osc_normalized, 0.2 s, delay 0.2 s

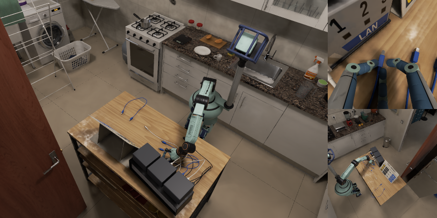R 677 106 19, 32 -53 -78, -94 -24 -22, 18, tips 0 -19 147, 17 9 146, -10 7 145. Base. Camera 1481 640 1574, -56 -41 -72, -64 77 6

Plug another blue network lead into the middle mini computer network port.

[-0.002, 0.001, -0.009, 0.000, 0.000, 0.000, 0.84, 0.000, 0.000, 0.000, -0.019, -0.006, 0.004, 0.008, -0.004, 0.005, 0.000, 0.000, 0.000]
